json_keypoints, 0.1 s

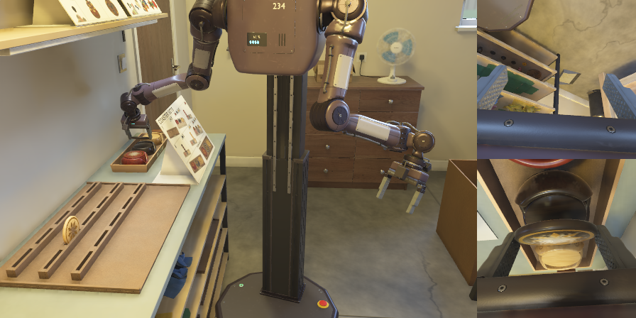R -162 -705 99, -44 -13 -89, 27 -96 0, 86. L 85 410 71, 35 -29 -89, 64 77 0, 110. Base. Camera 1356 374 696, -87 -34 -37, -36 93 -2
{"right": {"points": [-109.0, -689.7, 205.7, -176.7, -654.1, 99.1, -147.8, -756.4, 99.6]}, "left": {"points": [42.7, 445.2, 177.3, 126.5, 460.0, 70.5, 43.2, 360.2, 70.5]}, "base": [0.0, 0.0, 0.000]}

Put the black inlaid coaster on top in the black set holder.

{"right": {"points": [-110.6, -689.7, 205.2, -178.5, -659.1, 99.6, -151.5, -751.6, 99.3]}, "left": {"points": [43.1, 445.9, 176.9, 126.7, 460.7, 70.1, 43.4, 360.9, 70.2]}, "base": [-0.1, 0.0, 0.000]}
